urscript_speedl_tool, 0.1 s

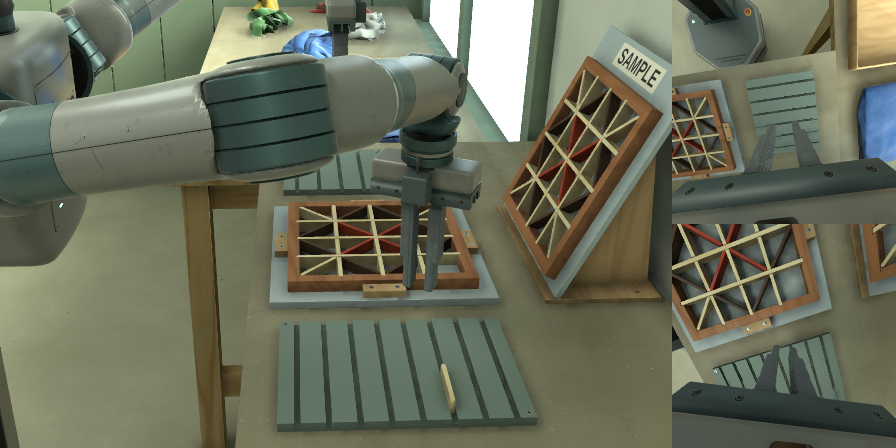R 113 543 972, 0 100 0, 91 0 -40, 18. L 9 446 1500, 0 100 0, -4 0 100, 30. Camera 602, 0 43 90, 100 0 0

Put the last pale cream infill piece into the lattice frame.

speedl(in_tool([-0.197, 0.095, 0.007, 0.04, -0.01, -0.67]), a=5) # right
rq_move(220) # right
speedl(in_tool([0.000, -0.001, 0.000, 0.00, 0.00, 0.00]), a=5) # left
rq_move(195) # left
